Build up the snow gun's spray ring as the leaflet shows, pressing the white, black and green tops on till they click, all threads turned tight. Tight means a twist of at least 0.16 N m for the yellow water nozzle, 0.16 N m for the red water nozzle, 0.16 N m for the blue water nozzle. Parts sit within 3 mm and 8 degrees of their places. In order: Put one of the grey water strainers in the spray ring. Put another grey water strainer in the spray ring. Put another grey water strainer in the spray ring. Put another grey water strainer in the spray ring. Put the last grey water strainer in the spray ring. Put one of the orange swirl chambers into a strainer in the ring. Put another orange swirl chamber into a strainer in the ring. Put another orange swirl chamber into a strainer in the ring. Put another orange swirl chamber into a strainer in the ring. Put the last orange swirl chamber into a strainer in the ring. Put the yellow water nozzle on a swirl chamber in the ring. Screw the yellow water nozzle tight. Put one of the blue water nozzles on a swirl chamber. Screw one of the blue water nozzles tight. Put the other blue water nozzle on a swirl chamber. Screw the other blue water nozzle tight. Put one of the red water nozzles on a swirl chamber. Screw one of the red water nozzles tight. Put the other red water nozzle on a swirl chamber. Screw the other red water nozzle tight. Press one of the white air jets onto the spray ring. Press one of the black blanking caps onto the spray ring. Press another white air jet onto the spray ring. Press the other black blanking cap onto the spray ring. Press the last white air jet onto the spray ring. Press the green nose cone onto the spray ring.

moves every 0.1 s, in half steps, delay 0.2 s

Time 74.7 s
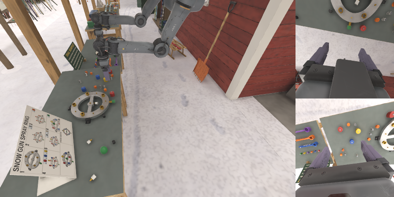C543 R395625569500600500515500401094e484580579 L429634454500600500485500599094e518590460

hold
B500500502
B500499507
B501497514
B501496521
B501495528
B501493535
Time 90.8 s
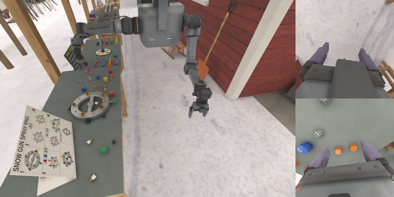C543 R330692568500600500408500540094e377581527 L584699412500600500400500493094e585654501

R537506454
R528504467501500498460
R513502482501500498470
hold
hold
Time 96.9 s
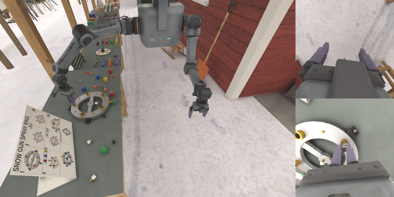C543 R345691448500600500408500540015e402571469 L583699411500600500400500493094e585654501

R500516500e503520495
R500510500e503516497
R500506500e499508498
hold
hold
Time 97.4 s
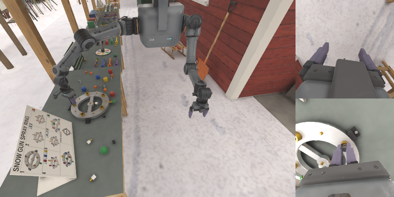C543 R345695448500600500408500540015e402577468 L584698411500600500400500493094e585655501

hold
R500502500500500500519
hold
hold
hold
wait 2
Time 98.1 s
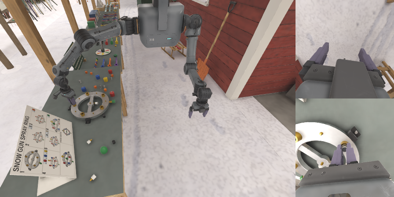C543 R345695448500600500408500540022e402577468 L584699411500600500400500493094e585654501

R500496500
R501476502
R498456509e513472488
R489460541e507472494
R483474576e494482508
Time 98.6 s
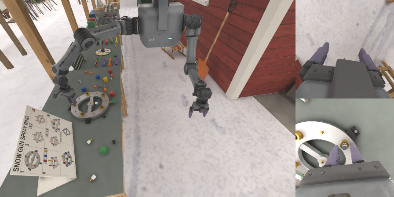C543 R346692449500600500408500540034e403575468 L584699411500600500400500493094e585654501

R477488598e484486517
R475498601
R475502599
R475502601
R476502603
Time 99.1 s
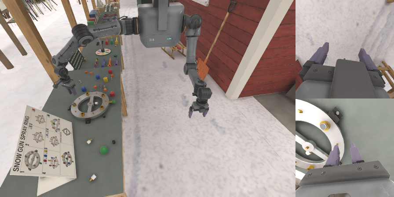C543 R340687471500600500408500540034e401570471 L584699411500600500400500493094e585655501

R476502603
R475502601
R475502601e465506550
R475502601e464504556
R475504601e465508564
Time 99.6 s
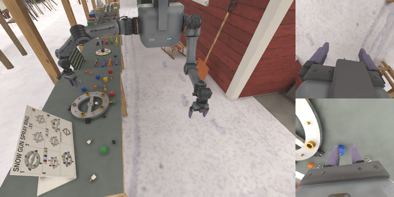C543 R332687502500600500408500540034e390573484 L584698411500600500400500493094e585654501

R475504601
R477504598
R479510592
R480518581
R485524556
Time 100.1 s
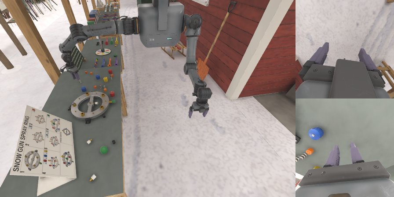C543 R326688527500600500408500540034e383576498 L584699411500600500400500493094e585654501

R492526531
R497518511
hold
hold
hold
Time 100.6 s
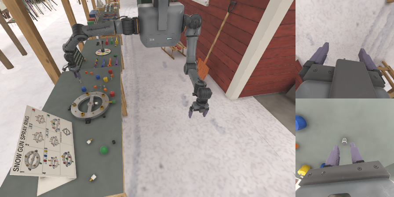C543 R323694538500600500408500540034e379580512 L584699411500600500400500493094e585654501

R501512498
R501524496
R501528496
R499528498
R500526500
R500520500e497498520
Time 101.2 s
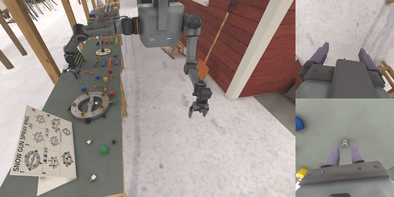C543 R323698537500600500408500540034e379581514 L584699411500600500400500493094e585654501

R500510500
hold
hold
hold
R500500500500500500479
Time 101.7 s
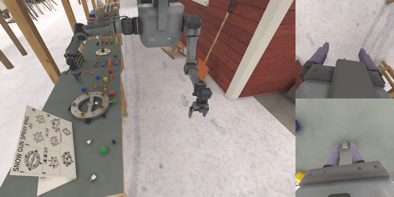C543 R323702537500600500408500540034e378582518 L584699411500600500400500493094e585654501

hold
hold
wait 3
R502498499
R505480494
R510460485
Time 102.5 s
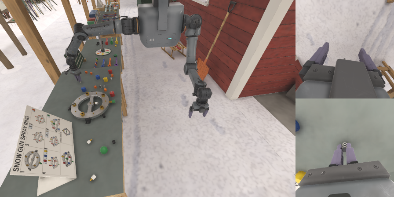C543 R323702537500600500408500540015e378582518 L584699411500600500400500493094e585654501

R524452460
R540456438
R551464425
R556474421
R558482419
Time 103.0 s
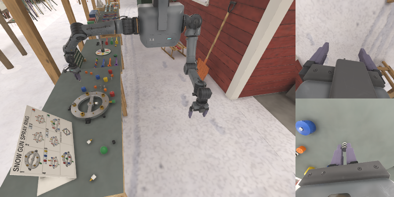C543 R329693529500600500408500540015e381576502 L583699411500600500400500493094e585654501

R557486417
R557488417
R557490417
R559492416
R557494417
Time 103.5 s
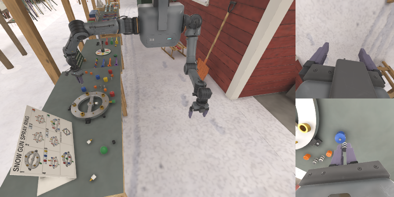C543 R344687507500600500408500540015e393567480 L584699411500600500400500493094e585654501

R552498422
R547504432
R534512451
R521518471
R511514486
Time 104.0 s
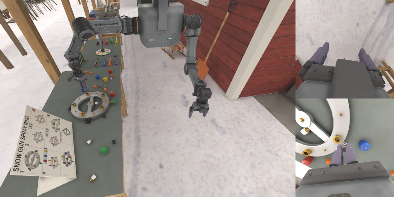C543 R360686485500600500408500540015e407561466 L584699411500600500400500493094e585654501

hold
hold
hold
R498502501
R498504499
R498510499
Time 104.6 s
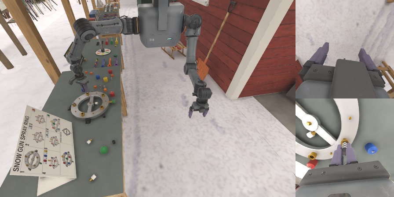C543 R363689481500600500408500540015e409562465 L584699411500600500400500493094e585654501

R500516500
R501520502e493508504
R500520500
R500516500
R500512500
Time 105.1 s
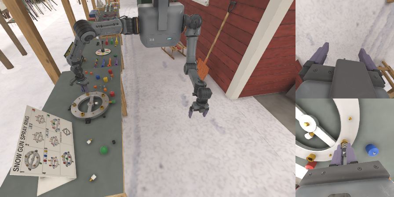C543 R362692481500600500408500540015e407564465 L584698411500600500400500493094e585654501

R500506500
hold
hold
R500500500500500500519
hold
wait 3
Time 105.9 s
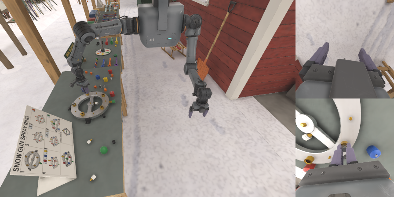C543 R362695481500600500408500540015e406566466 L584699411500600500400500493094e585654501

hold
hold
hold
R504492507
R511476518500502500500
R521472536500512500500
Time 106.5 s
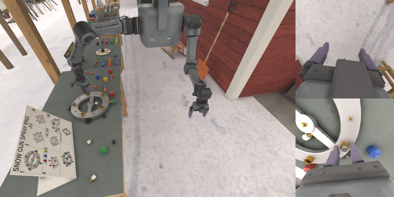C543 R362695481500600500408500540034e406566466 L584699411500600500400500493094e585654501

R533482555500526500500
R540492565500534500500
R540496567500536500500
R540500567502536499500
R540502565502538499500
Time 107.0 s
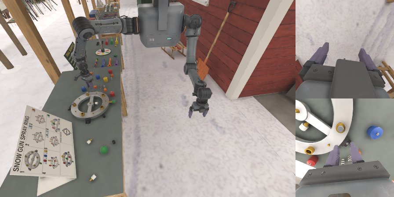C543 R371690496500600499420500560034e406560467 L584699411500600500400500493094e585654501

R537504562500538500500e473496529
R533508555500536500500
R525514543500534500500
R519520528500532500500
R511518518500524500500
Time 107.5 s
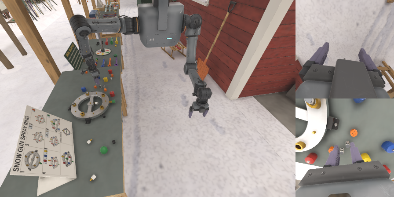C543 R380691511500600500443500582034e401559473 L584699411500600500400500493094e585654501

hold
hold
hold
hold
R498510499
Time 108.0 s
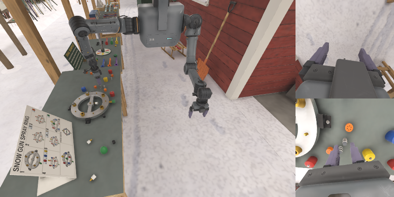C543 R382694514500600500455500589034e398561476 L584699411500600500400500493094e585654501

R496522499
R496530501
R498530501
R500526500
R500520500
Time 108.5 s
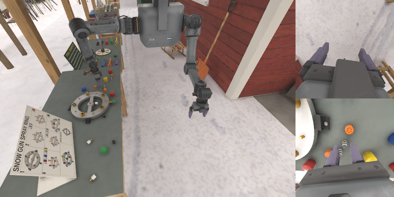C543 R381699514500600500455500589034e396564477 L584699411500600500400500493094e585654501

R500510500
hold
hold
R500500500500500500479
hold
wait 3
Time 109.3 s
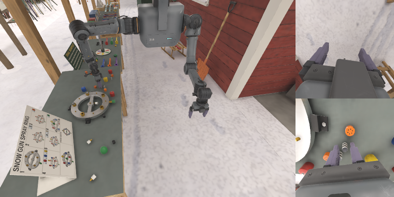C543 R381702514500600500455500589034e394567479 L584699411500600500400500493094e585654501

hold
R501488498
R502466491
R509452472
R515448446
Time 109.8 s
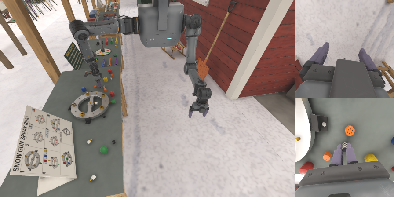C543 R381701514500600500455500589015e395567478 L584699411500600500400500493094e585654501

R522456425
R526466411
R529476406
R528482404e556464469
R528488404e549470475
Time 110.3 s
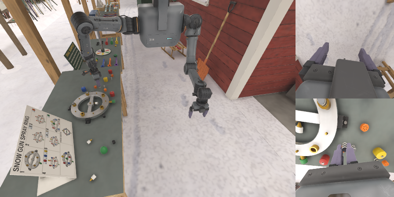C543 R386689498500600500455500589015e408554468 L584699411500600500400500493094e585654501

R528492402e549478475
R530494402e548484478
R530494404e550488477
R528494402e567504464
R528498402e584522453
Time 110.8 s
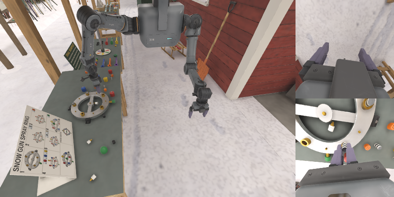C543 R394686471500600500455500589015e422547460 L584699411500600500400500493094e585654501

R529504406e587534454
R527506415e575538464
R520512434e557538473
R514518454e538540481
R507518475e519534488
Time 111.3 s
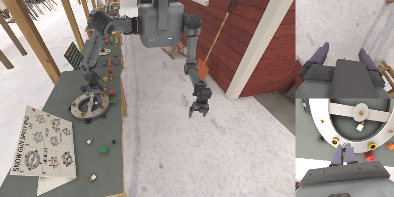C543 R403686443500600500455500589015e446555448 L584698411500600500400500493094e585654501

hold
hold
hold
R500500500
hold
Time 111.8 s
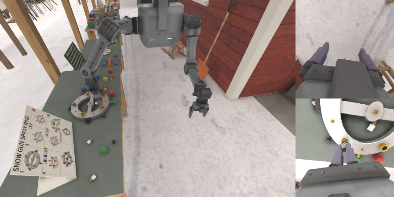C543 R404689439500600500455500589015e449559447 L584699411500600500400500493094e585654501

R499504498e505512496
R499508498e513520494
R500514500e513522494
R500518500e507528494
R498520501e507528494
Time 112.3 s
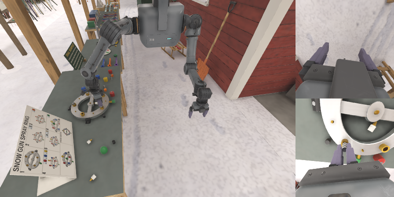C543 R404690438500600500455500589015e450561446 L584699411500600500400500493094e585654501

R500518500e509524495
R501514502e507524496
R500508500e510514497
hold
R500502500
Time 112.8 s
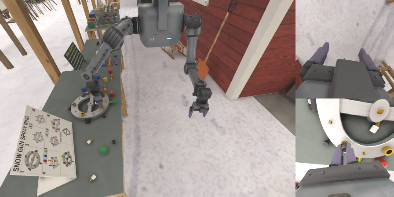C543 R404694438500600500455500589015e452568445 L584698411500600500400500493094e585654501

hold
hold
R500500500500500500519
hold
hold
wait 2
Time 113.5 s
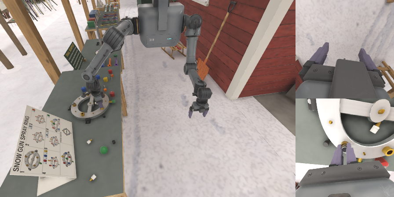C543 R404695438500600500455500589015e453568445 L584699411500600500400500493094e585655501

hold
R501488502e510498499
R501462504e527490498
R501452525e529476500
R498460563500498500500
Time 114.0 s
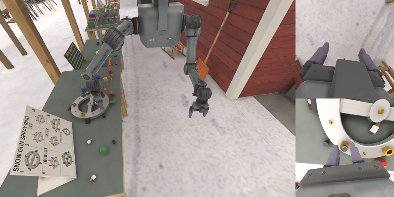C543 R404694439500600500455500589034e454568445 L584699411500600500400500493094e585655501

R497478597502494499500
R498492607502490499500
R498500609500490500500
R499504611500490500500
R497504611500490500500
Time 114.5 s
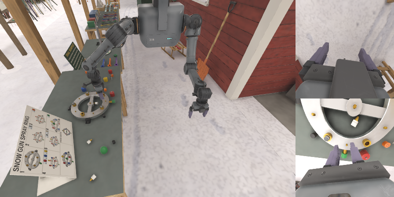C543 R404685457500600500451500587034e457565445 L584699411500600500400500493094e585654501

R497502611500490500500e447520505
R498502609502490499500
R498504609501490498500
R497504611499488498500 L500500500
R497502611500488500500
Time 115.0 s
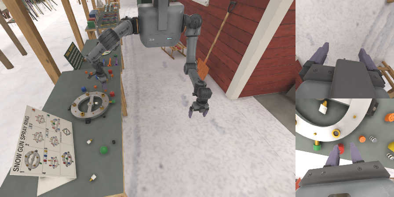C543 R403686487500600500443500582034e444571446 L584698411500600500400500493094e585654501

R498502609500490500500
R498502609500490500500
R497502611500490500500e390528567
R497504609500488500500e389520584
R499508604500488500500
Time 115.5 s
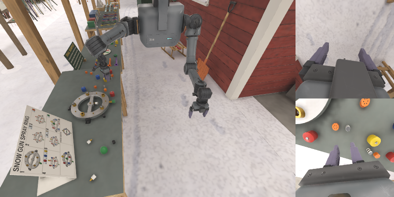C543 R402687521500600500434500575034e413584460 L584698411500600500400500493094e585654501

R499516598500490500500
R500524577500492500500
R499530548500494500500
R498526523
R500512506
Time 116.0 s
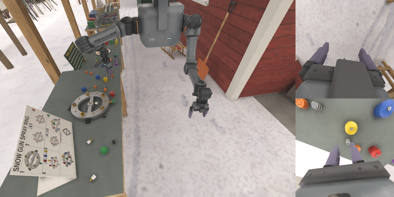C543 R401690545500600500428500570034e394589480 L584699412500600500400500493094e585654501

hold
hold
hold
R499512496
R498524492
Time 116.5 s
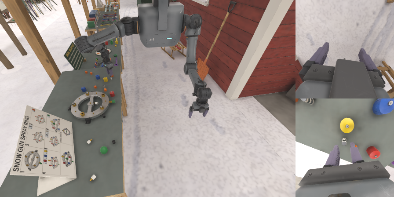C543 R401694548500600500427500569034e391591484 L584698411500600500400500493094e585654501

R499528496
R502530499
R500526500
R500518500
R499510498
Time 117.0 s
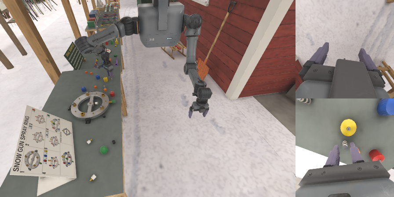C543 R401700547500600499427500569034e391592485 L584698411500600500400500493094e585654501

hold
hold
hold
R500500500500500500479
hold
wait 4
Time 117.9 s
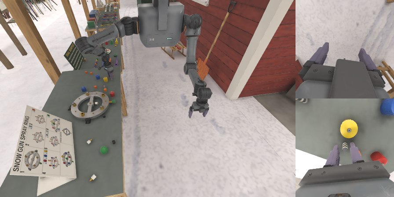C543 R401702547500600500427500569034e391593485 L584698411500600500400500493094e585654501

hold
hold
R499486498
R501462496
R499442475
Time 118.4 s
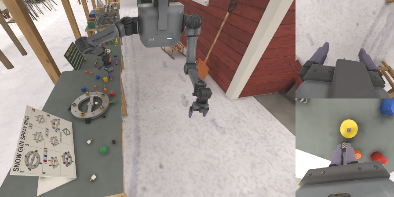C543 R401702547500600500427500569015e391593486 L584699411500600500400500493094e585654501

R497432447
R497440420
R496458401
R496474393
R495486389
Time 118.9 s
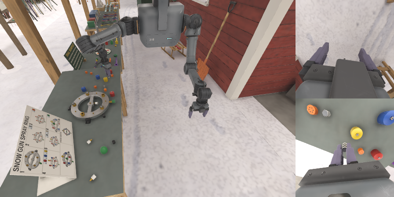C543 R401687534500600500427500569015e400586471 L584699411500600500400500493094e585654501

R497492388
R497498388
R495502389
R495504389
R496506393
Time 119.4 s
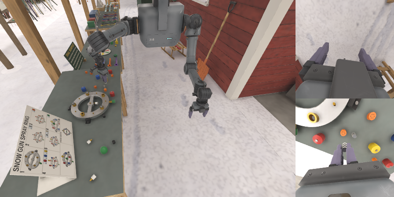C543 R400684503500600500427500569015e428574451 L584698411500600500400500493094e585654501

R496510401
R497518420
R498522444
R500520471
R499510490500500500500
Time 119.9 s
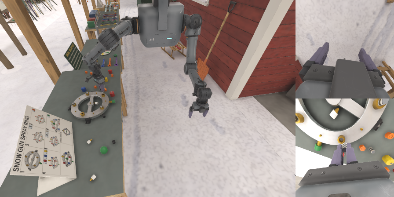C543 R399687477500600500427500569015e446570446 L584698411500600500400500493094e585654501

hold
R498500501
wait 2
R500504500
R500508500
R500514500
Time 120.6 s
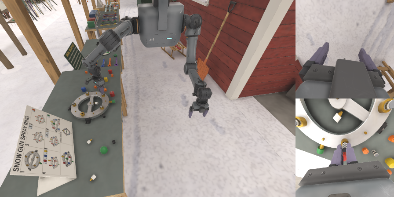C543 R399689475500600500427500569015e447572445 L584698411500600500400500493094e585654501

R500518500
R500520500
R500518500
R500514500
R500508500
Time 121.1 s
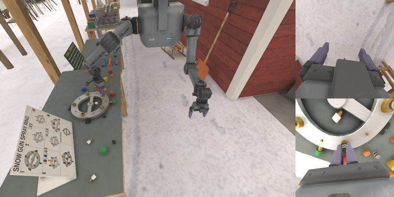C543 R398693475500600500427500569015e446575445 L584698411500600500400500493094e585654501

hold
hold
R500502500500500500519
hold
hold
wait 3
